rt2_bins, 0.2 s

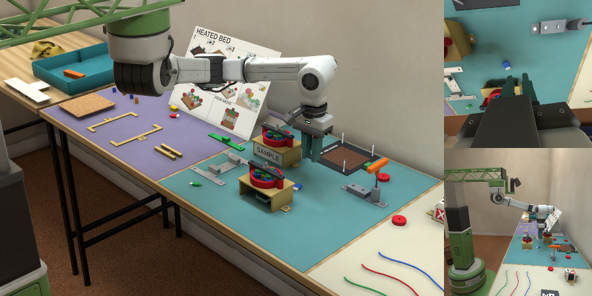R 730 -170 121, -1 0 -100, 11 -99 0, 20. Base. Camera -407 -1126 934, 57 67 -47, 75 -66 -3

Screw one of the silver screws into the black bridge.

0 144 118 122 128 127 196 201 128 128 128
